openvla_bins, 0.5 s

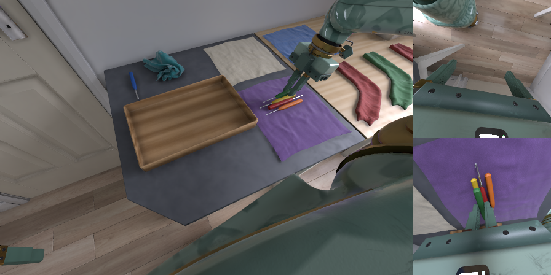R 263 -150 524, -23 58 78, 42 78 -46, 12. L -360 230 285, 4 56 83, -93 32 -18, 110. Base. Head -31 59. Camera 426, 0 -51 -86

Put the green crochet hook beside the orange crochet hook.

128 130 131 128 128 128 17 128 128 128 128 128 128 255 128 128 128 128 128
